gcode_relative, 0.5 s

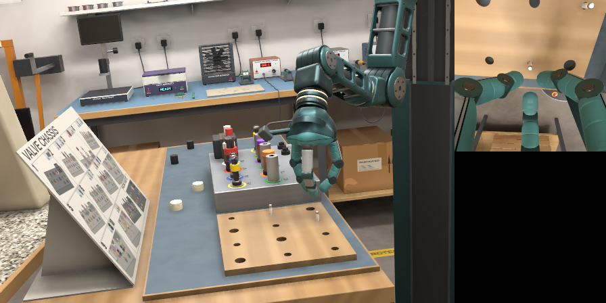R 491 30 95, 0 0 -100, -91 -41 0, 18, tips 0 -18 152, 15 9 152, -15 8 152. Base. Camera 1274 640 452, -65 -71 -26, -71 69 -10

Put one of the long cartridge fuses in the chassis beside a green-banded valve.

G91 G1 X0.4 Y1.3 Z-20.6 A0.0 B0.0 C0.0 S18.6
